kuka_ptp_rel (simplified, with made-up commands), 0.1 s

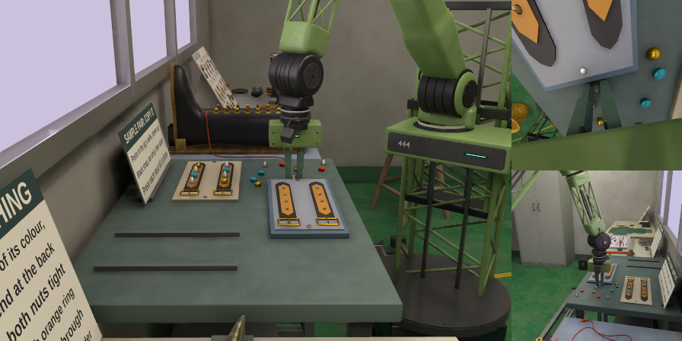R joints 9 37 124 -1 19 -47, 694 -106 799, 0 -1 -100, 62 -78 0, 14. Torso joints 553. Base. Camera 1618 528 1181, -74 -60 -30, -63 78 0

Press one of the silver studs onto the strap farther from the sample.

PTP_REL {A1 0.00, A2 -0.53, A3 -0.08, A4 0.03, A5 0.58, A6 -0.03}
GRIP(0.0)
